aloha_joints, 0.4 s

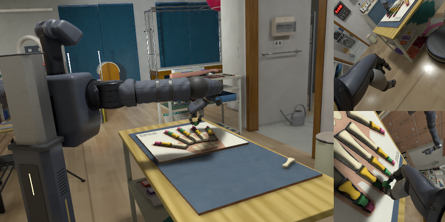R joints 89 71 -99 68 135 -85 -132, 508 -451 68, 34 16 -93, -44 90 -1, 5, tips 16 32 124, 16 59 125, 7 44 63, -10 42 57, -22 42 52. L joints 97 70 -91 76 126 -83 -70, 520 409 163, 0 0 -100, -24 97 0, 20, tips 15 -23 125, 15 -71 126, 7 -44 74, -10 -41 66, -21 -39 60. Torso joints 548. Base. Camera -843 -725 463, 93 29 -23, 28 -96 -8
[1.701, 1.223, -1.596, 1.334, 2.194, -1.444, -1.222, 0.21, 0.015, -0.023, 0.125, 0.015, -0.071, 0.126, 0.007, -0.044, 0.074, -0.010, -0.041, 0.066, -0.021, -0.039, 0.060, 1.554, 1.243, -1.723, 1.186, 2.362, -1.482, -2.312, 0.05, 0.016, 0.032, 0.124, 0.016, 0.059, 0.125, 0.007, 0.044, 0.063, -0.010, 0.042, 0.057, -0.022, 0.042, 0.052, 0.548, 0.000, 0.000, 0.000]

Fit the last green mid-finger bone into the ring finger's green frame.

[1.701, 1.223, -1.596, 1.333, 2.194, -1.444, -1.222, 0.20, 0.015, -0.022, 0.125, 0.014, -0.072, 0.126, 0.007, -0.043, 0.073, -0.010, -0.040, 0.065, -0.021, -0.039, 0.060, 1.534, 1.241, -1.722, 1.177, 2.363, -1.499, -2.342, 0.00, 0.017, 0.042, 0.122, 0.017, 0.049, 0.122, 0.007, 0.044, 0.063, -0.010, 0.042, 0.056, -0.022, 0.042, 0.051, 0.548, 0.000, 0.000, -0.001]
